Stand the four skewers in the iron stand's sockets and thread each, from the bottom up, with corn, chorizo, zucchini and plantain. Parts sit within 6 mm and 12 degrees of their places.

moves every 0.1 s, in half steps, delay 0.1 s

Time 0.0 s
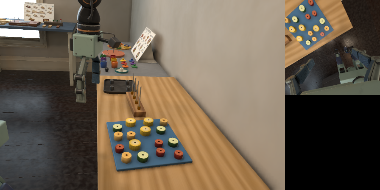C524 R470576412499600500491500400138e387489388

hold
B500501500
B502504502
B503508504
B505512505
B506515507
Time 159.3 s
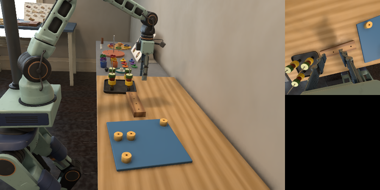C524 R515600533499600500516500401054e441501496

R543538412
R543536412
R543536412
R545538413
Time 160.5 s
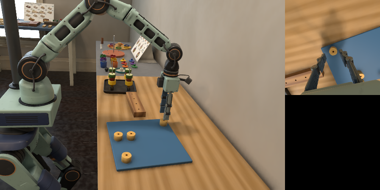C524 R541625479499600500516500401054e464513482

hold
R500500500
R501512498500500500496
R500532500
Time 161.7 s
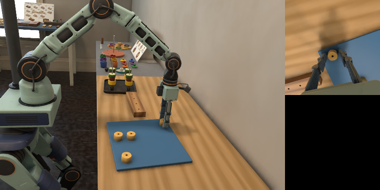C524 R542634478499600500516500401050e468517482

hold
hold
hold
hold
R500494500
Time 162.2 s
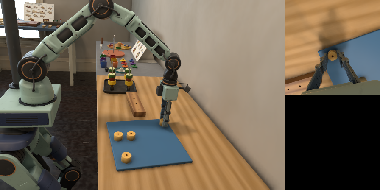C524 R542634478499600499516499401035e468517483

R500470500500500500490
R496444505
R483428525
R470428548
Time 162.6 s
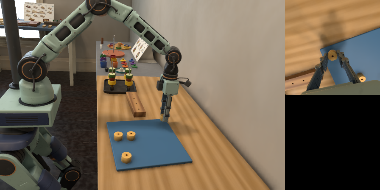C524 R541626479500600499516499401035e465514482

R456440568
R447454581
R446464585
R446466585
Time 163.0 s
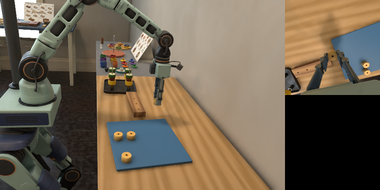C524 R531614495500600499516499401035e454506487

R444468584
R444468584
R445466587
R446466585502500501500
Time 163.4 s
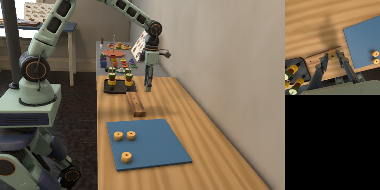C524 R519607513500600499516499401035e443500491

R445468587
R446468585
R446468585
R443470586
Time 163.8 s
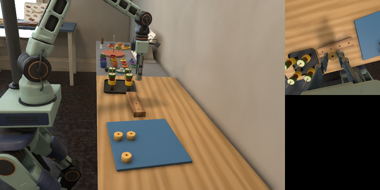C524 R507599532500600499516499401035e435497494

R443472586
R445474587
R444480588
R444488588
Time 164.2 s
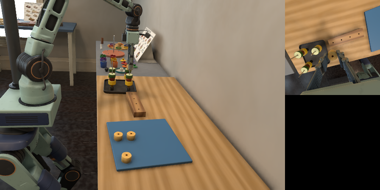C524 R494593551500600499516499401035e430497497

R441494589
R440498591
R442500592
R441502589
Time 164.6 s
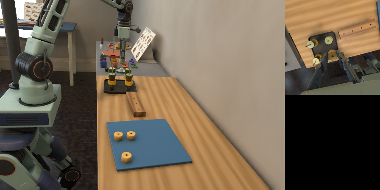C524 R482592571500600499516499401035e428499504

R444502588e488522548
R445504587
R455514569
R469520545
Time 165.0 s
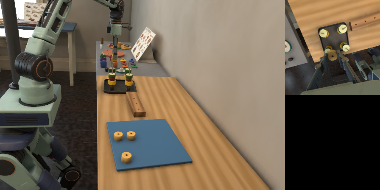C524 R469593590500600498517498401035e426504515

R484514523
hold
hold
hold
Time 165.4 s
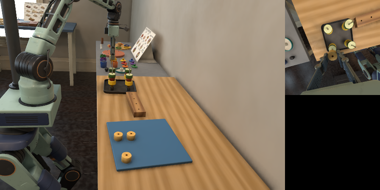C524 R467595595500600499517499401035e426506519

R500516500
R502534501
R503550499
R501556498
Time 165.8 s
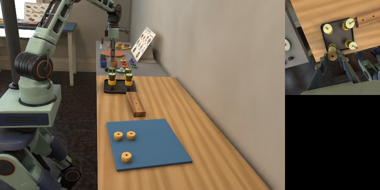C524 R467600595500600499517499401035e426507520

R500550500
R500538500
R500522500
hold
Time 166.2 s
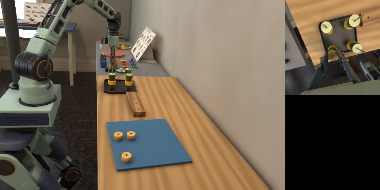C524 R467610594500600499517499401035e428509522

hold
R500502500500500500515
hold
hold
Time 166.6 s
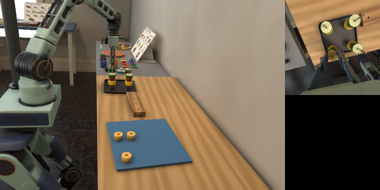C524 R467610594500600499517499401037e428509522

hold
hold
R500500500
R501484498
R501456498
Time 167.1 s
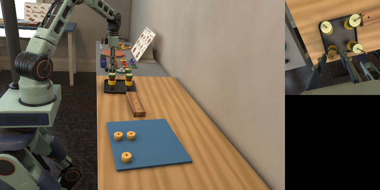C524 R467610594500600499517499401050e428509522

R503432484
R510422461
R519432434
R522460413
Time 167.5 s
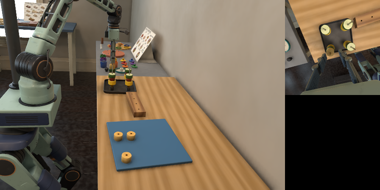C524 R467600592500600499517499401050e426504516

R527484399
R528496396
R529502394
R526502395
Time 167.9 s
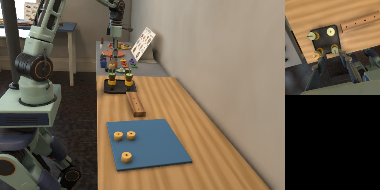C524 R473592572500600500517500401050e423496501

R526506395
R528514396
R528522396
R527526398
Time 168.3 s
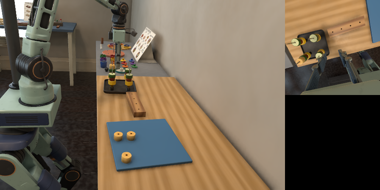C524 R479593549500600500517500401050e420492489

R527528398
R527528399
R527528398
R527528398
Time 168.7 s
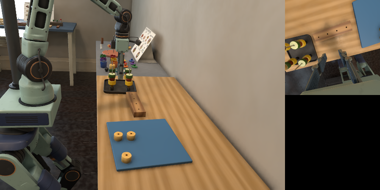C524 R485599526500600500517500401050e418490482

R527530399
R527532399
R527532399
R527530399
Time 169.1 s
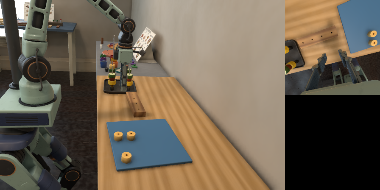C524 R491606501500600500517500401050e420490479

R527530399
R527532398
R527530398
R527530399e545512499
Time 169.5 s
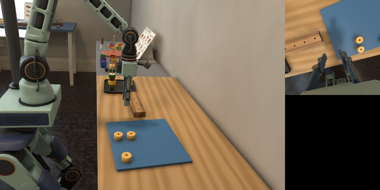C524 R497613479499600500517500401050e426491477

R527532399
R527534402
R523532411
R517530433
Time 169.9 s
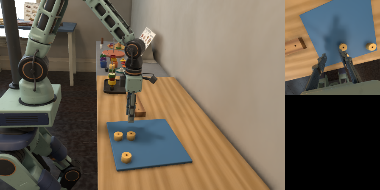C524 R502619460499600500517501401050e437495476

R512520457498498499500
R504508482
hold
R499500502
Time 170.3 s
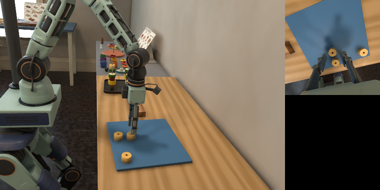C524 R505625446499600500517501402050e444498473

hold
R500512500
R498532499500502500500
R500544500
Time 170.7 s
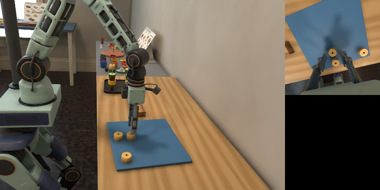C524 R505626447500600500517500402050e444498473

R500540500
R500526500
R500510500
hold
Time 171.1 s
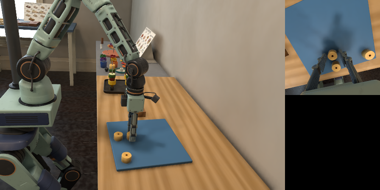C524 R505634446499600500517500401050e449501473

hold
hold
R500500500500500500479
hold
hold
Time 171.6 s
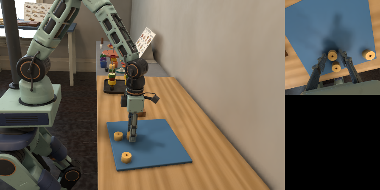C524 R505634446500600500516500401050e449501473

hold
hold
hold
R500484500500500500491
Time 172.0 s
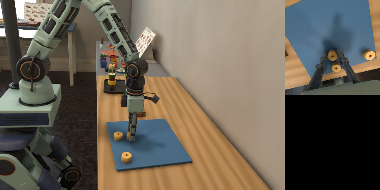C524 R505634446500600500517500401034e449501473

R500458500
R498436517
R495428547
R494436573
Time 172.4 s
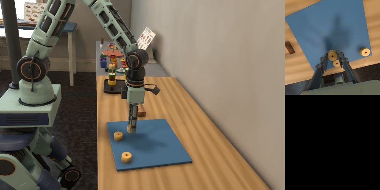C524 R505626448500600500517500401034e444498473

R493454592
R490466602
R491470605
R490472602
